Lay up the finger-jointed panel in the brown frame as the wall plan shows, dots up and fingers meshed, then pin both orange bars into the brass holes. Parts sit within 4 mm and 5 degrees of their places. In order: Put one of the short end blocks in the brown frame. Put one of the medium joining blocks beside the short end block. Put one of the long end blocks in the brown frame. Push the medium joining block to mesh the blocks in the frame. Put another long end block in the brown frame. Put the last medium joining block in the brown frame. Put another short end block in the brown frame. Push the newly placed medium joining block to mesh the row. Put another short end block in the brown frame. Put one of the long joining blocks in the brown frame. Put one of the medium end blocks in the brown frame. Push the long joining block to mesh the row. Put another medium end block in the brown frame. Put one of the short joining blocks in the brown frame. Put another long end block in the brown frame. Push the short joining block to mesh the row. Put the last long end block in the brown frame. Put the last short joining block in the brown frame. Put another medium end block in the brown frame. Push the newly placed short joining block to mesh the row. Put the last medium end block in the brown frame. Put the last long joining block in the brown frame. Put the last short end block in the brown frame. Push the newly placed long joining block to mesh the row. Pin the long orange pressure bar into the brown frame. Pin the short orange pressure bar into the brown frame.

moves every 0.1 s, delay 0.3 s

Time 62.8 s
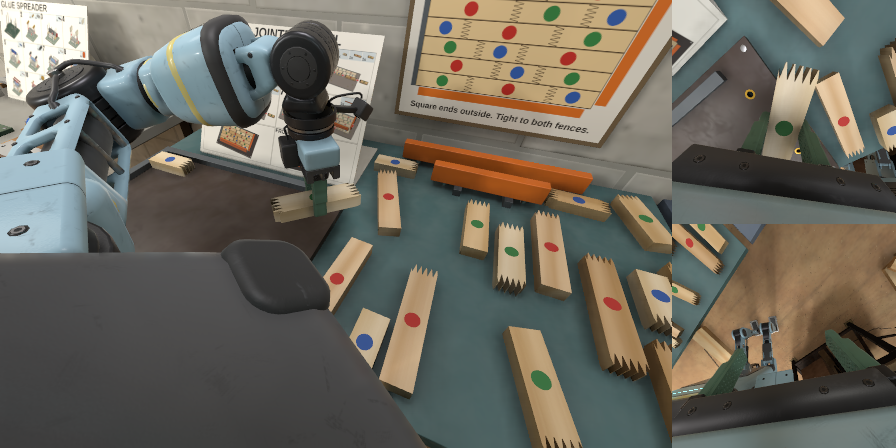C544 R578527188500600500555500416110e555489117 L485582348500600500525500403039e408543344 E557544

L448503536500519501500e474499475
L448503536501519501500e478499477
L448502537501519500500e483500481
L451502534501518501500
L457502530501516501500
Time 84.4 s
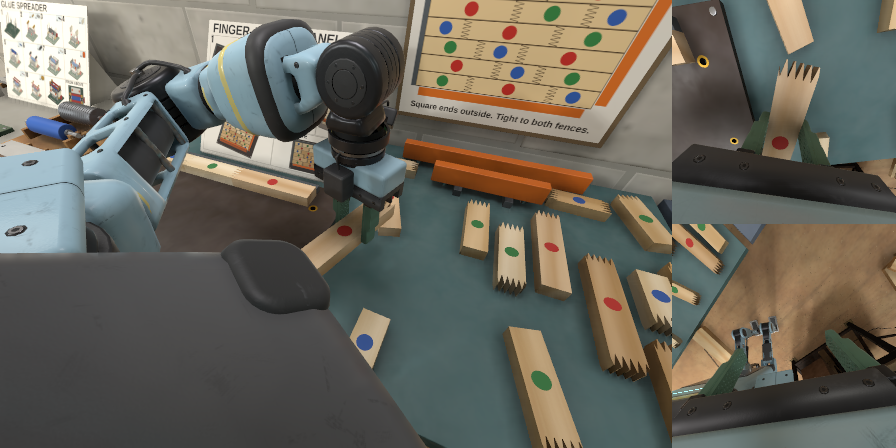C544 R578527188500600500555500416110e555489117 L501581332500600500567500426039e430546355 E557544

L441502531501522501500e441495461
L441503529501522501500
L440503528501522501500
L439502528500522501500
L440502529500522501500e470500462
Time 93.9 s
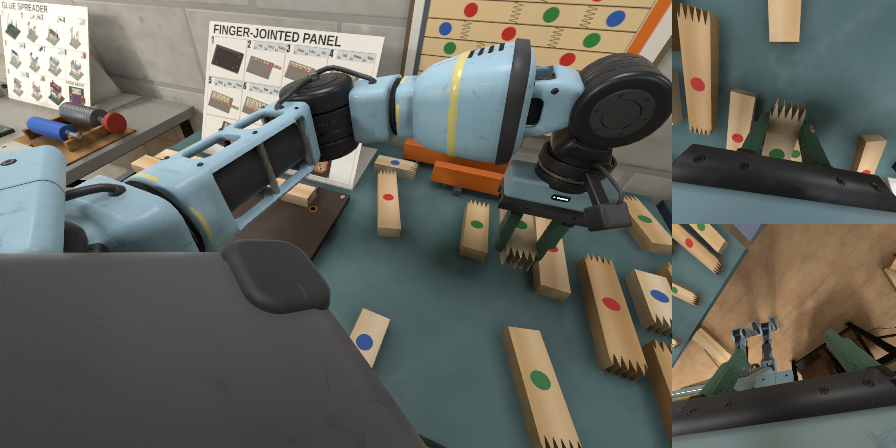C544 R578527188500600500555500416110e555489117 L563581324500600500405500532039e491544350 E557544

L443503521499476501500e441501514
L444503521500477500500e441499509
L444503522500477501500e438500505
L444503522500476501500e438501500
L444502522500476500500e438498494
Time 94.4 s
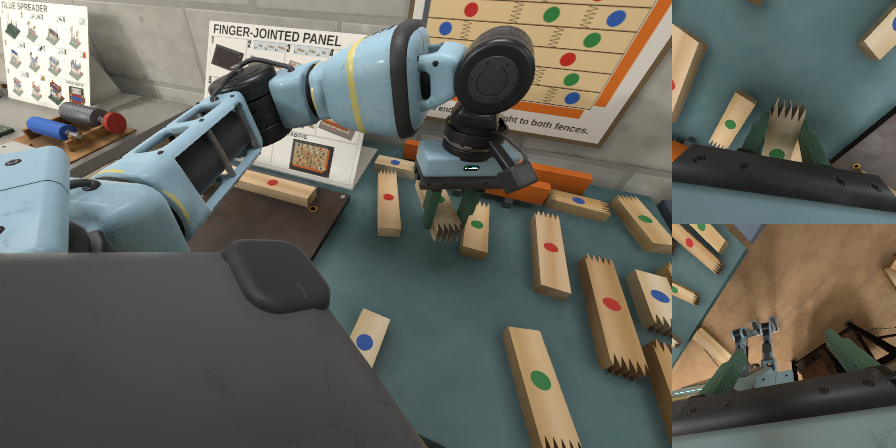C544 R578527188500600500555500416110e555489117 L534581334501600500400501491039e461545358 E557544

L444503522500477500500
L444503523500477501500
L444504522500477501500
L444503522500476501500
L443502522500476501500
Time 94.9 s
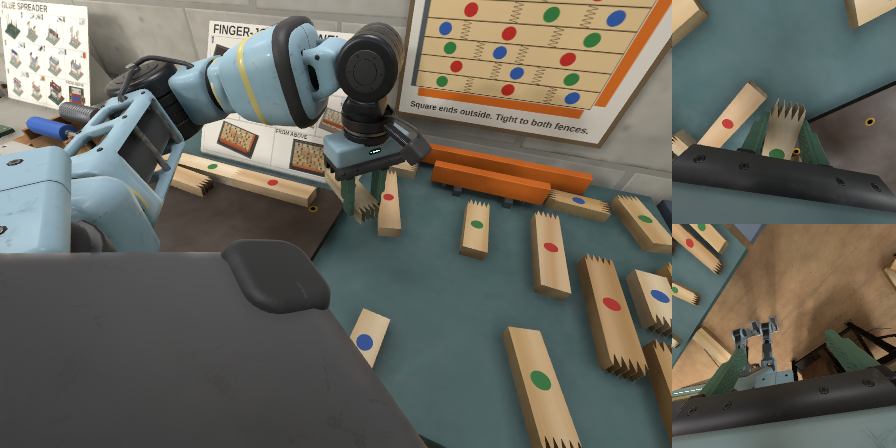C544 R578527188500600500555500416110e555489117 L504582345501600500414501449039e427545354 E557544

L444502522500477500500
L448502520500479500500e460498469
L453503518500481501500e467502472
L466502513501486501500
L478501509501491501500
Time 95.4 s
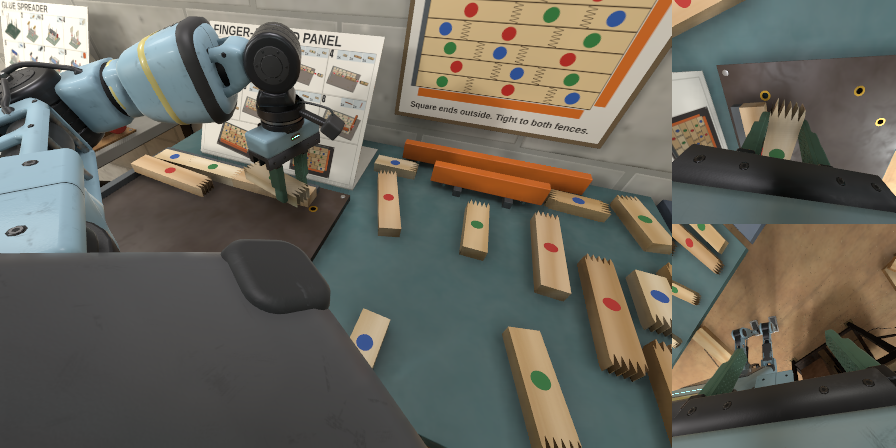C544 R578527188500600500555500416110e555489117 L474584357501600500444500417039e399543338 E557544

L489500505500496501500
L497500502500499500500
L500500500
hold
hold
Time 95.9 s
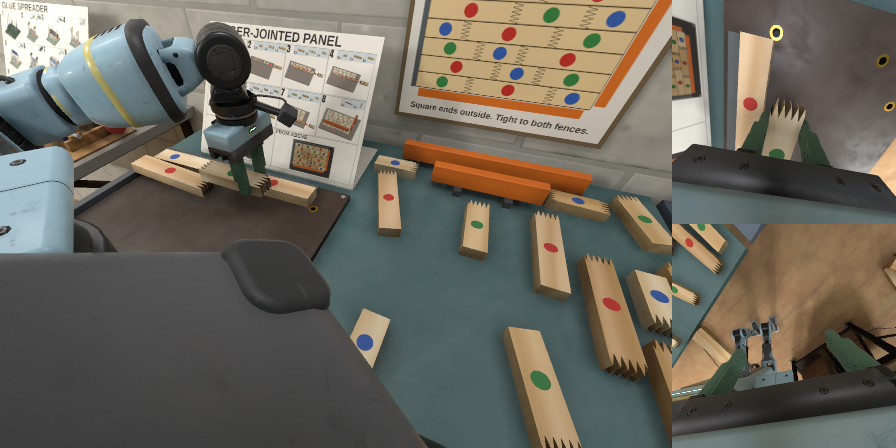C544 R578527188500600500555500416110e555489117 L460585362500600500461500408039e392543331 E557544

L501510498
L501520497500499500500
L499524498
L496522500
L491515503
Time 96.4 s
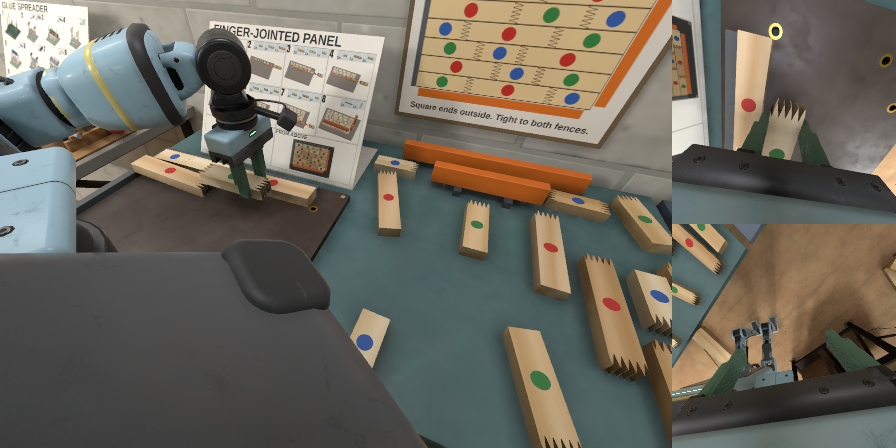C544 R578527188500600500555500416110e555489117 L461589361500600500461500408039e391543331 E557544

L488507505
L489502505
L492500503
L496500502
hold
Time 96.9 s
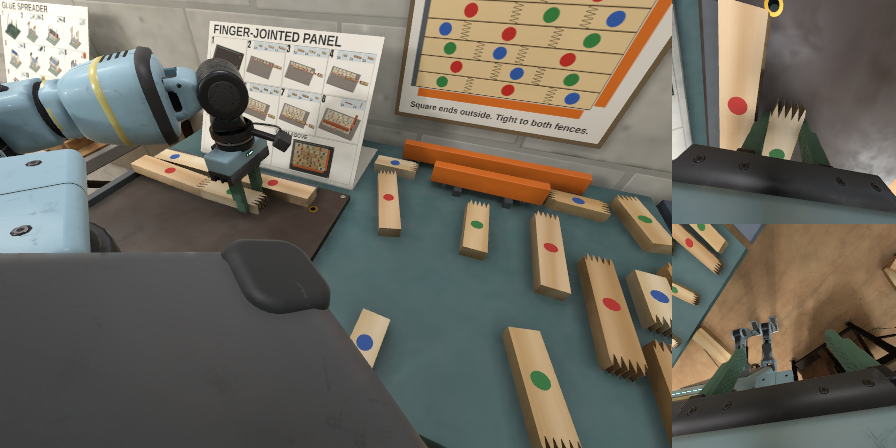C544 R578527188500600500555500416110e555489117 L457596363501600500461500408039e389542327 E557544

hold
L500500500
L500500500500500501519
hold
hold
hold
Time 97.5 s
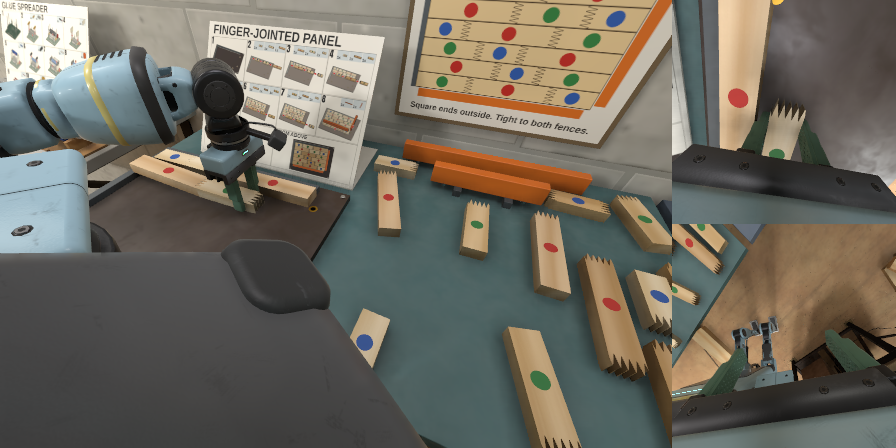C544 R578527188500600500555500416110e555489117 L456596363500600500461500408039e389542327 E557544

L500499501
L500492500e500504500
L501483499
L505471497501499499500
L512463494500497499490
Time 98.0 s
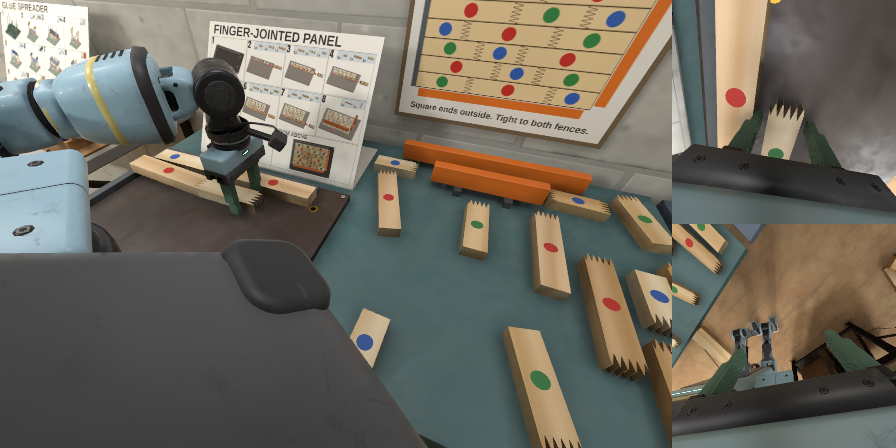C544 R578527188500600500555500416110e555489117 L455595363499600499461499408058e388542327 E557544

L524468488500493500500
L537480482500489500500
L549490475500485500500
L555497472499483500500
L558500470499483499500
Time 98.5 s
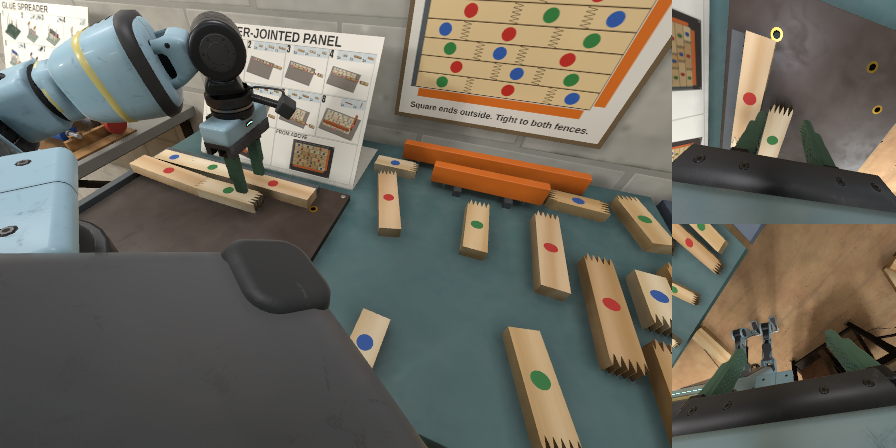C544 R578527188500600500555500416110e555489117 L465580358500600500471500404048e395542334 E557544

L558500470499483499500
L557500470499482500500
L557500470500482500500e565504526
L557500471500482499500
L558499471500482499500
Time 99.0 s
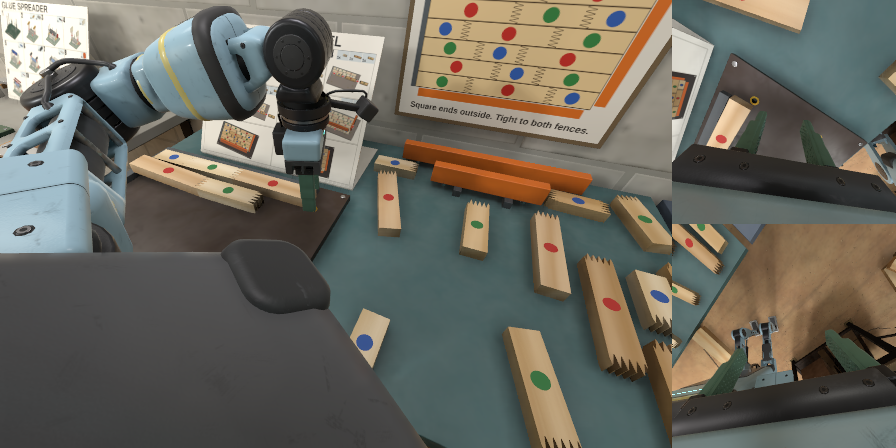C544 R578527188500600500555500416110e555489117 L495579342499600500502500400048e423545352 E557544

L557500470499482500500
L557500470499482500500e568498500
L556500471500483499500
L557499470500483499500e562490489
L556500471500482499500e559486484
